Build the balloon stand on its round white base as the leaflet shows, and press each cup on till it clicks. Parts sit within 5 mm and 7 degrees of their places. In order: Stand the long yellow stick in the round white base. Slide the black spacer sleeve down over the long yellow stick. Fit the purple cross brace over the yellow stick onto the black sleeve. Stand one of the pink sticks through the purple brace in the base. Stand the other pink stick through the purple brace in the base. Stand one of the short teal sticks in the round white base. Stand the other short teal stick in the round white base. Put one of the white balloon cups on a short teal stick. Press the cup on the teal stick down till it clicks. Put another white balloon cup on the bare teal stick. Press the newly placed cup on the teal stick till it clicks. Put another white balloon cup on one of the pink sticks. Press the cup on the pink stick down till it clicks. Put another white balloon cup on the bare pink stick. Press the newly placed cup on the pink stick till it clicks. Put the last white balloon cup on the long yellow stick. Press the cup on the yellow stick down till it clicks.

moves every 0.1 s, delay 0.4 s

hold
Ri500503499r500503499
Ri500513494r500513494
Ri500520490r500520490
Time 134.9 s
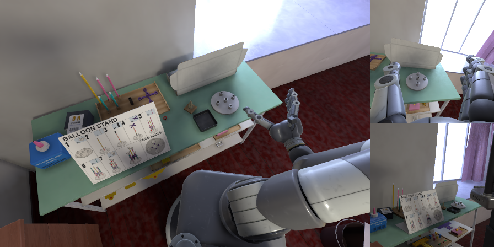C561 R587654359478507597595479523152t500408676i530590678m500590678r470590678e613552276

Ri500527483r500527483
Ri500521485r500521485
Ri500513490r500513490
Ri500507494r500507494
hold
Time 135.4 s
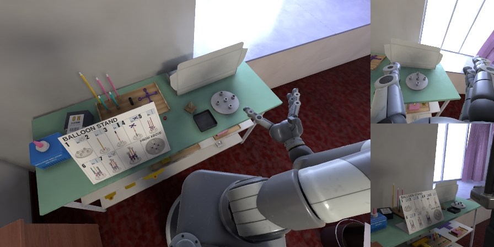C561 R587654359478507597595479523152t500408676i530606671m500590678r470606671e613552276

Rt500501500m500499500
R493497503499497500500t500509500m500491500
R481493507498492500500t500512500i500502498m500488500r500502498
R470490511498488500500t500511499m500489499
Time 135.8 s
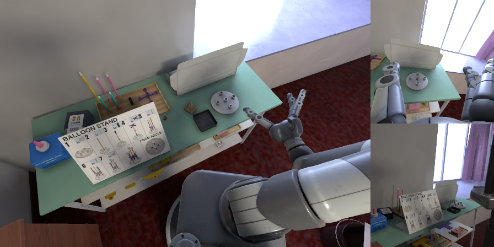C561 R587654359478507597595479523152t500407676i530624658m500590678r470624658e613552276

R464488513497486499500t500509499m500490499
R460487514496485499500t500507500m500489500
R455486515494485498500t500507500m500488500
R451486515494485497500t500507500m500488500
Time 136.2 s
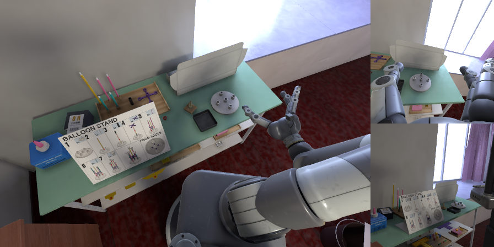C561 R581652361470509595593480531139t500417677i530622659m500579679r470622659e610550278

R450486514494487497500t500507500m500488500
R451487513493488496500t500508500m500488500
R450488512492489495500t500508499m500488500
R449489511492491494500t500509499m500488500
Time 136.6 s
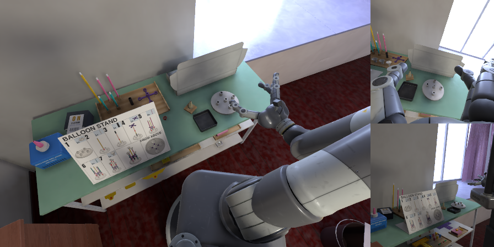C561 R562646367450516585583481552116t500426676i530622660m500565678r470622660e597540284

R448490511493492494500t500509500m500488500
R449491510493494493500t500510500m500489500
R449491509493495493500t500510500m500495500
R447492508493496493500t500510500m500496500
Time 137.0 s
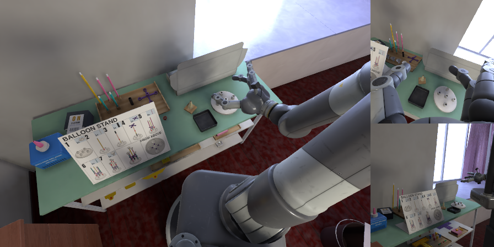C561 R540641373437528573571483568092t500435676i530622660m500550678r470622660e578531287

R447494508492497492500t500511500m500498500
R448495508492498492500t500512500
R448495507493500492500t500503500m500494499
R447497506494501492500t500511498i500499500m500480495r500499500
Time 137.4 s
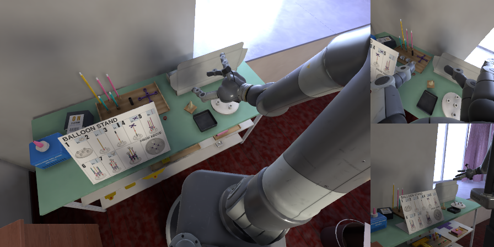C561 R516638377434542563563484576071t500446676i530622660m500540678r470622660e560524284

R446498506494501493500t500502500i500503497m500498500r500503497
R446499507494502493500t500503500i500505496m500507501r500505496e494502510
R447500506494503493500i500505496r500505496e496504517
R447501506494504494500i500504496m500506501r500504496e495506523
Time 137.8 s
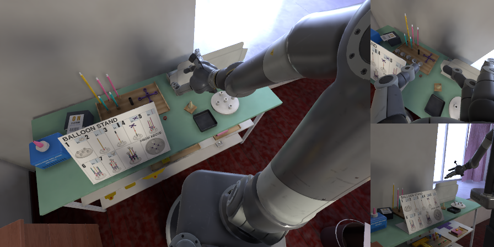C561 R493636380439556555559487579056t500455676i530621660m500535677r470621660e548521280

R446502506495505495500
R451504505496506496500i500502498r500502498e484509526
R458504504497505497500i500505496r500505496e481509522
R462503504497505497500e481510522
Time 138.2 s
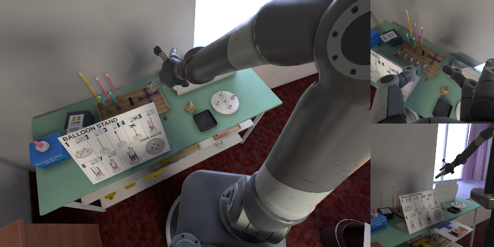C561 R469637383447568551561488578054t500459676i530624658m500536678r470624658e544522284

R458504505497506498500i500502498r500502498e479513525
R452507506498507499500e472517528
R447509507499508500500e465519526
R447509507500509500500e460521522
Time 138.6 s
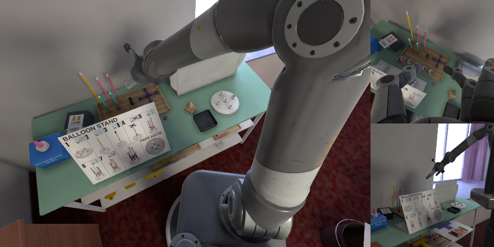C561 R449638385455574551566489574055t500460676i530624658m500538678r470624658e539526296

R448511507501509501500e457523518
R449512508502509503500
R449513509503510504500
R449514509505510504500
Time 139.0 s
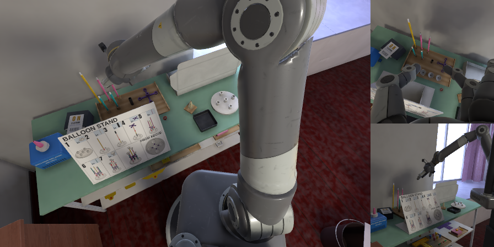C561 R427642388462576552574491566055t500460676i530625657m500538678r470625657e527534308

R449516510507510505500
R450518511509511506500
R454519512510511506500
R458519513511510506500
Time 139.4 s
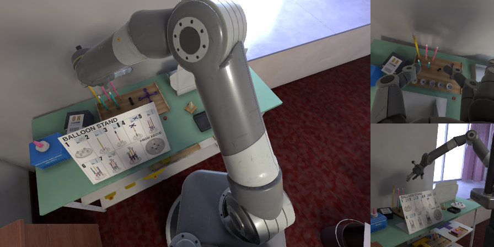C561 R404647391468574559583493555055t500460676i530625657m500538678r470625657e508545316

R464517513512508505500
R470516512511506505500
R482510508508504504500
hold
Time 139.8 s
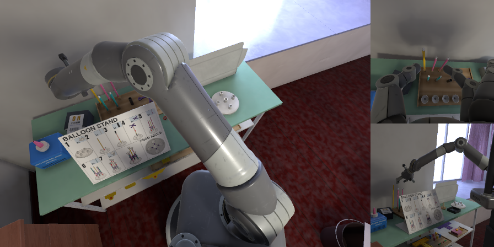C561 R383655396473564572592494539055t500460676i530625657m500538678r470625657e486561316

R501499502
hold
hold
hold
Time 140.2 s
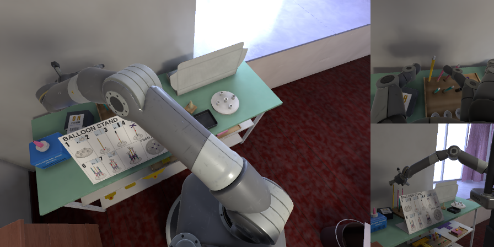C561 R373660400477553581595495530055t500460676i530625657m500538678r470625657e472578313

hold
hold
hold
R500505508t500505500m500495500
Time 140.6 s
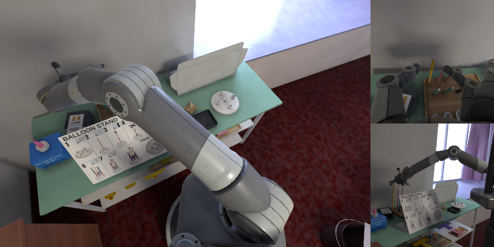C561 R372660400476553582595495531055t500460676i530625657m500538678r470625657e471578313

R499510515
R498513518m500495500
R496511517500500500500t500504500m500495500
R497508513t500504500m500495500
R498506509500500500500t500504500m500495500
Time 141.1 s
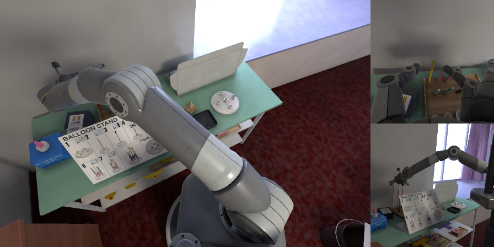C561 R372661402476553582595495531053t500460676i530625657m500537678r470625657e471579314

R499504505t500504500m500495500
Rt500504500m500495500
R501499500t500504500m500495500
Rt500504500m500495500
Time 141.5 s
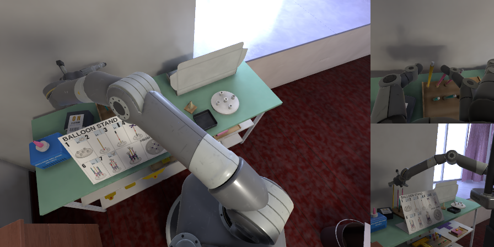C561 R371666409477553582595495531041t500466676i530625657m500530678r470625657e469587316

Rt500504500m500495500
Rt500504500m500495500
Rt500504500m500495500
Rt500504500m500495500
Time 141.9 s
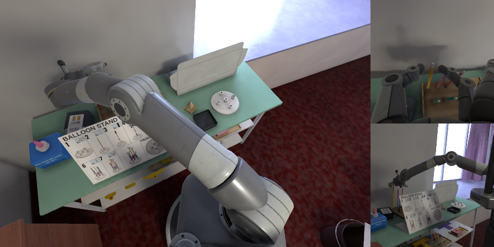C561 R371667410477553582595495531031t500470676i530625657m500524678r470625657e469589317

Rt500504500m500495500
Rt500504500m500495500
Rt500504500m500495500
Rt500504500m500495500
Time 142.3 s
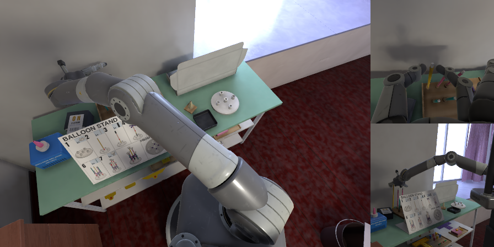C561 R371667410477553582595495531020t500475675i530625657m500518678r470625657e469589317

Rt500504500m500495500
Rt500499500m500498499
Rt500509496i500496503m500484492r500496503
Rt500519491i500493506m500469482r500493506
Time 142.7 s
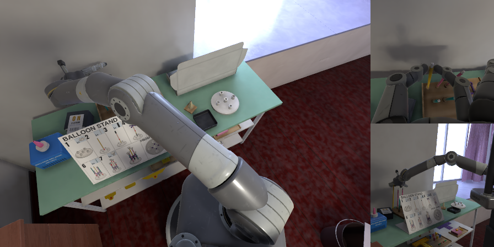C561 R371667410477553582595495531010t500479675i530625657m500512678r470625657e469589317

Rt500527487i500493506m500462475r500493506
Ri500492506m500463476r500492506
R500498500i500492506r500492506
R500489500i500492506m500462476r500492506
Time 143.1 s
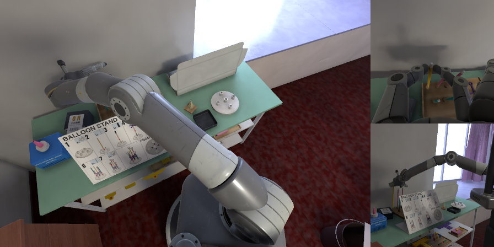C561 R371667410477553582595495531006t500481675i530624658m500509678r470624658e469589317

R500479499i500492505r500492505
R503472499i500492505r500492505
R506469498i500492505r500492505
R512462497500501500500i500492505r500492505
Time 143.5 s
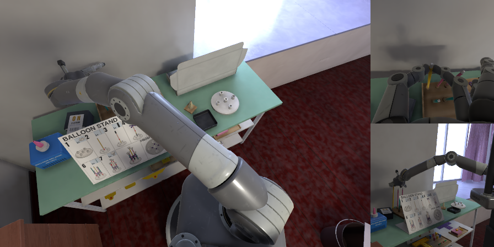C561 R371667410477553582595495531003t500482675i530614665m500509677r470614665e469589317

R519456494499502500500
R524453494499502500500
R527453494500502500500
R529456495500502499500
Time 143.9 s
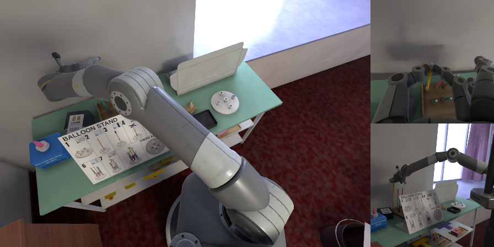C561 R372656410477553582595495531003t500482675i530604672m500509677r470604672e472581316

R532458495499503499500
R536460496
R539463497500503500500
R543470500500503499500
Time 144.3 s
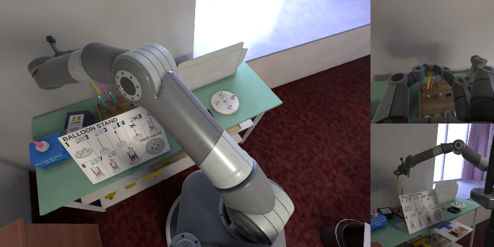C561 R381636407478553582596495529003t500482675i530599675m500509677r470599675e481564314

R547478502499503499500
R550488505499503500500
R553497507500503500500
R552506509500503499500
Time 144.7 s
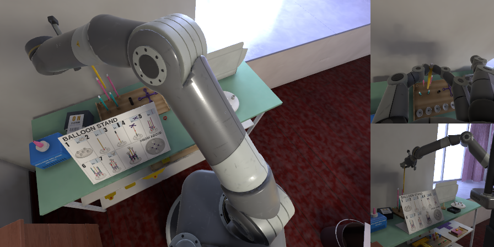C561 R397618405481553583597495525003t500482675i530599675m500508677r470599675e494548309

R551511510499503499500
R550515510499503500500
R550516509500502500500
R550518508500502499500
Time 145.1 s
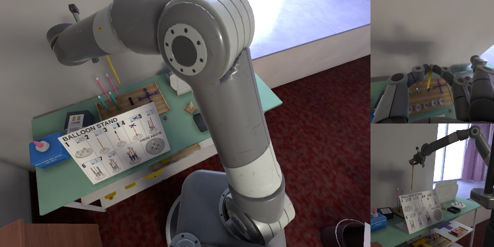C561 R418612407484553584597495522003t500482675i530599675m500508677r470599675e507537303

R549518507499502499500
R550517507499503500500
R551515506500503500500
R552513504
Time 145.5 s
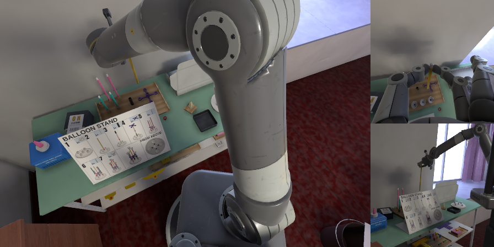C561 R441618411487553584598495519003t500482675i530599675m500508677r470599675e516532300

R551511502500502500500
R552509500500503500500
R553506499
R553505499499502500500
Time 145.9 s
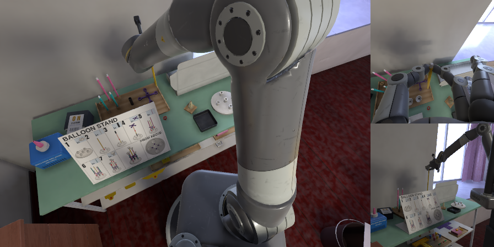C561 R463626414490553584599494515003t500482675i530599675m500508677r470599675e523529298

R553504498499503500500
R552504497
R553505497500502500500
R554505497500503500500
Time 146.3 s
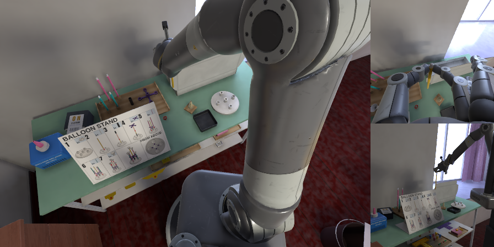C561 R486630415492553585599494512003t500482675i530599675m500508677r470599675e530526295

R552506498
R552508499500502500500
R552510499500503500500
R551514500
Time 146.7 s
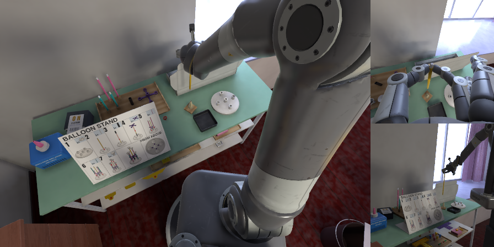C561 R510632414495553584599495509003t500482675i530599675m500509677r470599675e538524291

R550518501500502499500
R547522503500503500500
R543524504
R535525503500502500500
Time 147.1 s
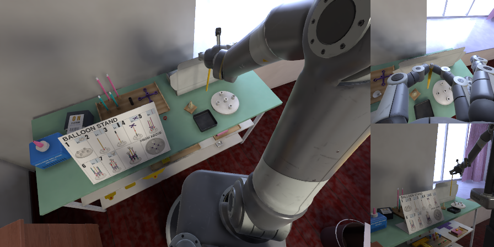C561 R532635413498553585600495506003t500482675i530599675m500509677r470599675e545524290

R527524502
R516520502
R508514501
R503507500
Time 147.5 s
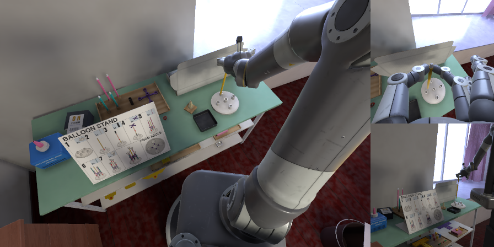C561 R553645414500554584600495503003t500482675i530599675m500509677r470599675e556528297

hold
hold
hold
hold
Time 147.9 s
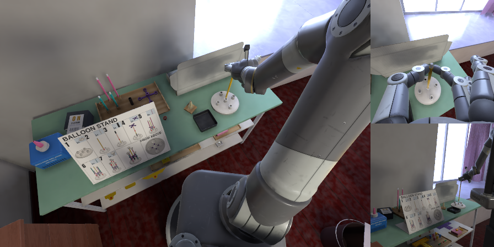C561 R561653415501554584600495502003t500482675i530599675m500509677r470599675e562533304

R500501501
R500503502
R501504502
R501505502
R501505501
R500505500
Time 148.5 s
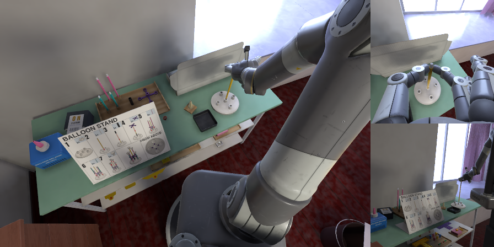C561 R562654415502554584600495501003t500482675i530599675m500509677r470599675e562533305

R500505500
R500506500
R500506500
R500506500501500500500
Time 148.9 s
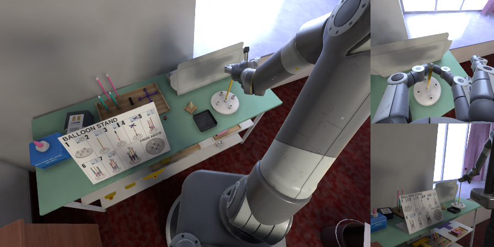C561 R562656416502554584600495501003t500482675i530599675m500509677r470599675e563534307

R500505499
R501505498i500501499m500463477r500501499
R501505499
R500506499
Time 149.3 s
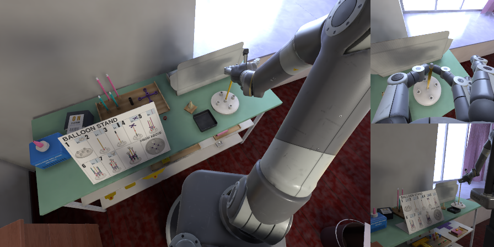C561 R562659416502554584600495501003t500482675i530599675m500509677r470599675e564536309

R500506500i500498501r500498501
R500506500
R500505500
R500505500
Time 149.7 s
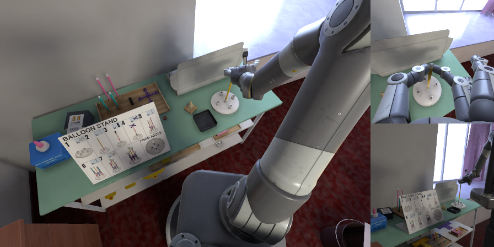C561 R562661416502553585600495501003t500483675i530599675m500509677r470599675e565537311

hold
R500500500
R500500500
hold
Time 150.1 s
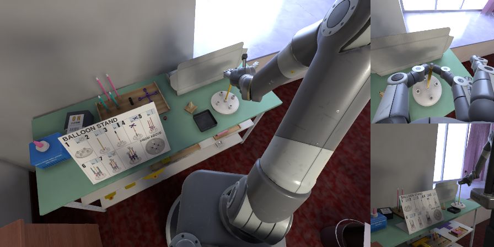C561 R562664416502553585600495501003t500483675i530597676m500509677r470597676e566539313

hold
hold
hold
R500500500t500523489i500499500m500466480r500499500
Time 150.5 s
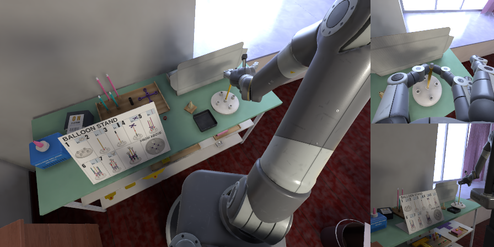C561 R562664416502553585600495501003t500483675i530597676m500509677r470597676e566539313

R500499500t500511496m500484493
Rt500499500i500501500m500500501r500501500
R500498498t500498500i500501500m500501500r500501500
R500494491t500497500m500502499
R499489483t500497500m500503499
R491488477501497500500t500490500i500510494m500514499r500510494
R481491473501494500500t500484500i500515491m500520500r500515491
R469497474501491500500t500488501i500516490m500516501r500516490
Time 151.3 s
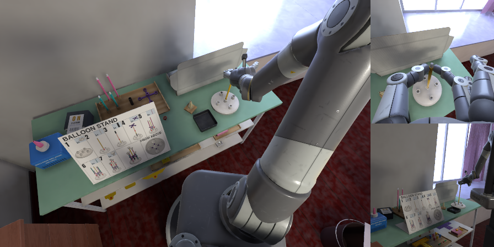C561 R562663415502553585600495501007t500481675i530598676m500511679r470598676e566538312

R459502477501488500500t500495501i500515489r500515489
R453505483502485500500i500512490r500512490
R451506488502484501500i500509493m500501500r500509493
R450507492502484502500i500505496r500505496
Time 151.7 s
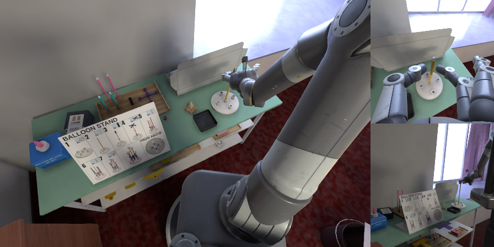C561 R558659406498552585600494506028t500472675i530606671m500523677r470606671e564533305

R449506496503484502500i500502498r500502498
R448505500503483501500
R449504503503483501500i500504497r500504497e498512518
R449502504502483502500i500505496r500505496e497511517
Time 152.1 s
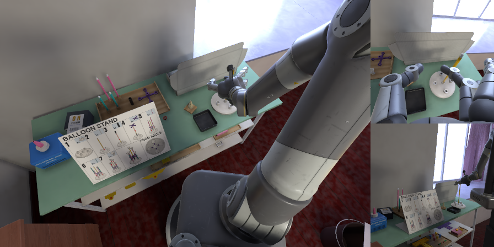C561 R538660398481550584596494526041t500467676i530622659m500531678r470622659e563534306

R450500505501484502500e497511516
R450498506501485501500i500501499r500501499e495509514
R449496505501485501500e493508512
R449493503500486501500e491505509
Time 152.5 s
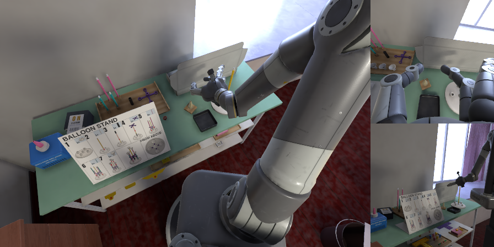C561 R515662397460546579587494548041t500467676i530621660m500531678r470621660e563538313

R449491502500486500500e489503507
R450493501500487499500e488505509
R449497501499487499500e488508512
R451507503498487499500e489516519
